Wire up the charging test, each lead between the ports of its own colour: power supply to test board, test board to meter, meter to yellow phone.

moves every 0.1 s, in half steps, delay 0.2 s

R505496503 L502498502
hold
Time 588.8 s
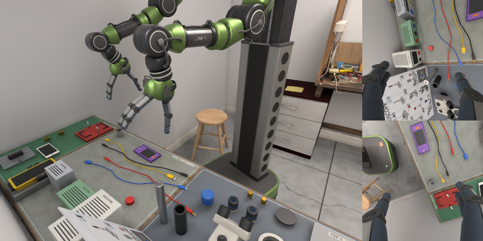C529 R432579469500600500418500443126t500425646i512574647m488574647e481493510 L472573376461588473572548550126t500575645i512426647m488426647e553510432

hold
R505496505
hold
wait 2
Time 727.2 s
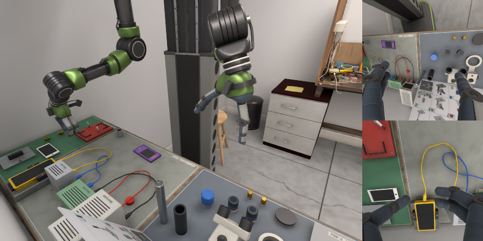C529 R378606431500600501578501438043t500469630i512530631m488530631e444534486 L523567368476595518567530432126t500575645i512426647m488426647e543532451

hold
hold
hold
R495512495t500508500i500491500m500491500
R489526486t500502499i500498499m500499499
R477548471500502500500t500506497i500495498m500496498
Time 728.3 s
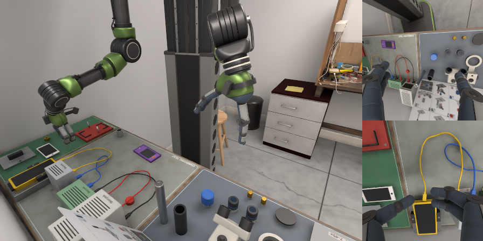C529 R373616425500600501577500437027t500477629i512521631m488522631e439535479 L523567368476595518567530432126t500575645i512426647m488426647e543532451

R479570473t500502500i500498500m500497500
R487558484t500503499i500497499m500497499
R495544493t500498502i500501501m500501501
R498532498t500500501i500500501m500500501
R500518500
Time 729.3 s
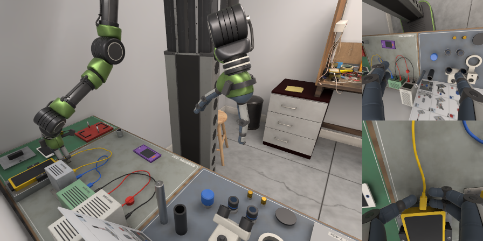C529 R367635417500600501577500436020t500481629i512518631m488518631e425532462 L523567368476595518567530432126t500575645i512426647m488426647e543532451

Rt500505500i500494500m500495500
Rt500501499i500499499m500499499
Rt500505497i500496498m500496498
Rt500510494i500492496m500492496
Rt500512493i500490495m500490495
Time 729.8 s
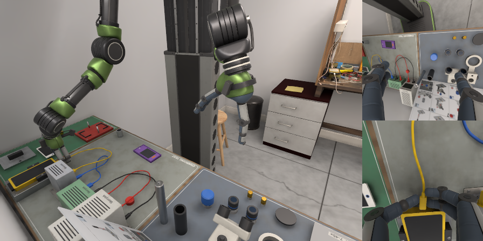C529 R367635417500600501577500436009t500486629i512512631m488513631e426532462 L523567368476595518567530432126t500575645i512426647m488426647e543532451

hold
hold
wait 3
R500498500498496500500
R498498500498490500500
R496498501500482500500
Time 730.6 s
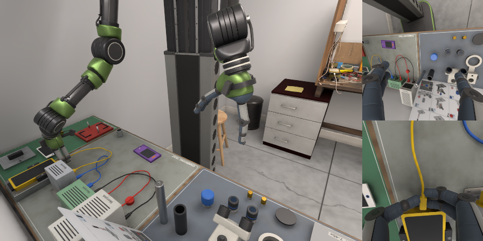C529 R367635417500600501577500436005t500489628i512510630m488512630e426532462 L523567368476595518567530432126t500575645i512426647m488426647e543532451

R494498499500476500500
R494498499500478500500
R493496497500482500500
R493496493500488502500
R492496491
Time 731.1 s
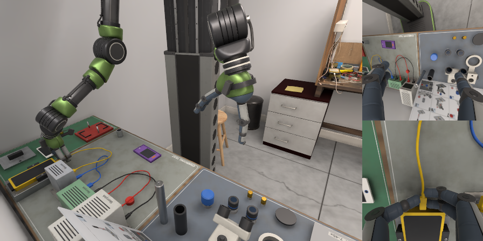C529 R367635418501600500584500446005t500489628i512510630m488511630e427532464 L523567368476595518567530432126t500575645i512426647m488426647e543532451

R492494487
R491494485
R491494485
R491494485498500500500
hold
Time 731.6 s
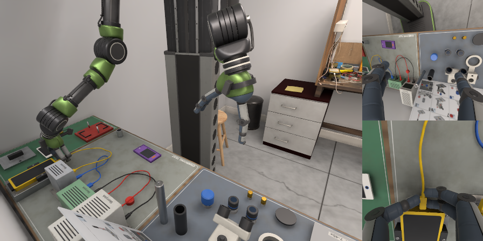C529 R366635418500600501587500450005t500489628i512510630m488511630e427532464 L523567368476595518567530431126t500575645i512426647m488426647e543532451

hold
hold
R495496493t500509494i500494496m500493496
R497498496500500500500t500503497i500499498m500498498
R500498500t500495500i500506500m500504500
R503500504t500493502i500507501m500506501
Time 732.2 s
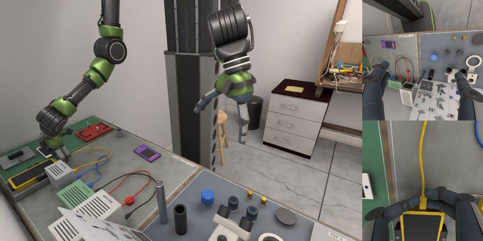C529 R366635418500600500586500450005t500489628i512510630m488511630e427532464 L523567368476595518567530431126t500575645i512426647m488426647e543532451

Rt500493502i500507501m500506501
hold
Rt500499500i500502500m500501500
R503498506
Ri500499500
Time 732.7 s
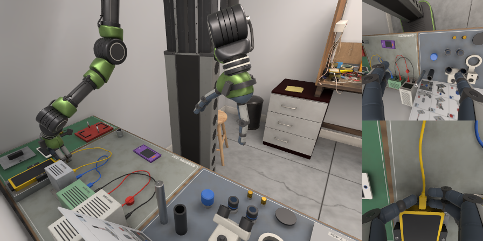C529 R366635417500600500586500450020t500481630i512518631m488518631e427532465 L523567368476595518567530432126t500575645i512426647m488426647e543532451

hold
hold
R503484504
R508466509
R518440521
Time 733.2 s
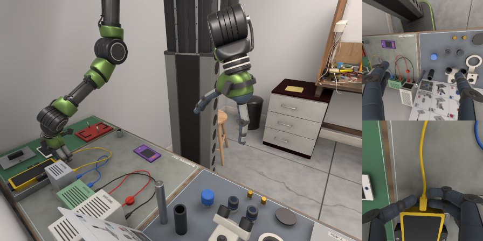C529 R367635418500600501586500450019t500481629i512518630m488518631e427532465 L523567368476595518567530432126t500575645i512426647m488426647e543532451

R528420534t500496500i500504500m500504500
R536404545t500488500i500512500m500512500
R543398552i500512500
R543398554
R541406550
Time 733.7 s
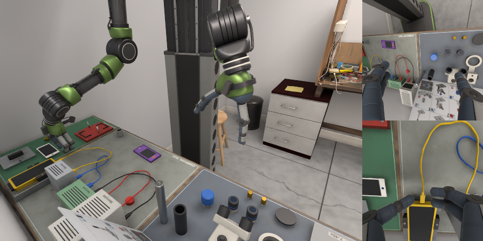C529 R372619425500600500586500450037t500472630i512526631m488526631e438535479 L523567368476595518567530432126t500575645i512426647m488426647e543532451

R533424539
R523446529
R513470518
hold
R503496504
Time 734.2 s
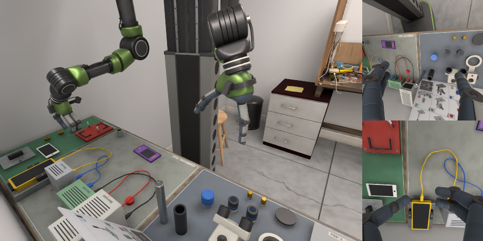C529 R378605432500600500586500450043t500469629i512530631m488530631e446534488 L523567368476595518567530432126t500575645i512426647m488426647e543532451

hold
hold
hold
hold
hold
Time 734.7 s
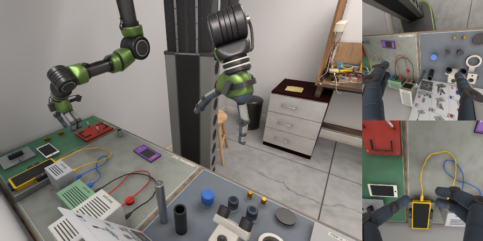C529 R378604432500600501586500450043t500469629i512530631m488530631e447534489 L523567368476595518567530432126t500575645i512426647m488426647e543532451

hold
hold
hold
hold
hold
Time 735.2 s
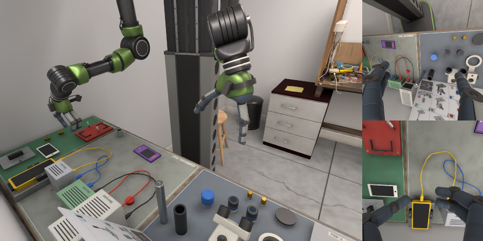C529 R378604433500600501586500450043t500469629i512530631m488530631e447534489 L523567368476595518567530432126t500575645i512426647m488426647e543532451

done
